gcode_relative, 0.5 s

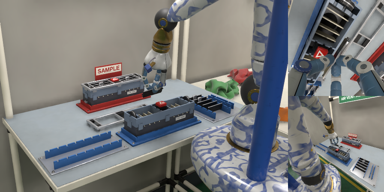R 392 143 168, 23 -1 -97, 97 -1 23, 2, tips 0 -12 147, 6 4 147, -7 4 147. Base. Camera -449 839 563, 73 -57 -37, -61 -79 2

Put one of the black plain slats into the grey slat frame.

G91 G1 X6.6 Y28.8 Z-31.2 A0.1 B-0.7 C-0.2 S0.4
